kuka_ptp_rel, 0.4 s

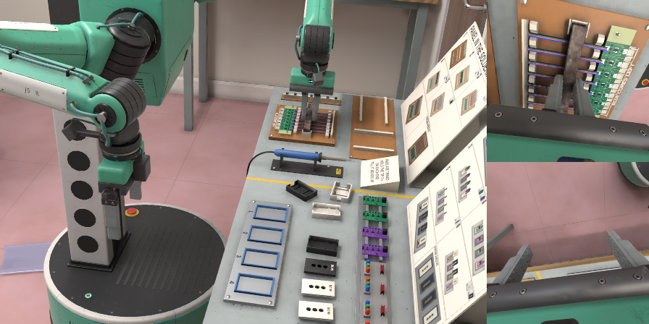R joints 65 131 -68 117 106 -85 -12, 208 -661 928, 0 0 -100, 0 100 0, 110. L joints 97 20 -102 109 -87 78 -3, 487 5 814, 0 0 -100, -100 0 0, 16. Torso joints 494. Base. Camera 543 -1580 1621, -12 85 -52, 99 16 3

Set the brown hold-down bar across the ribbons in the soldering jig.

L: PTP_REL {A1 0.04, A2 -0.01, A3 -0.16, A4 0.10, A5 -0.49, A6 -0.16, A7 0.19}
L: GRIP(30.6)
